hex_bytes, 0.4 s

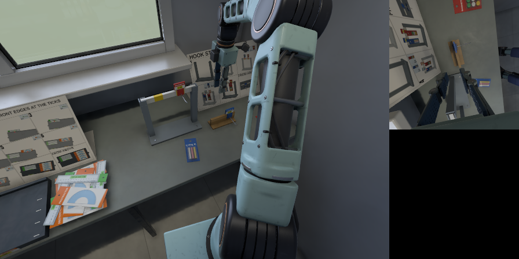R 109 501 663, -1 100 0, 41 0 -91, 35. Base. Camera 732, 0 77 64, 100 0 0

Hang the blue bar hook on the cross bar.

ABC8D1B487FF8087E0BF1800800800
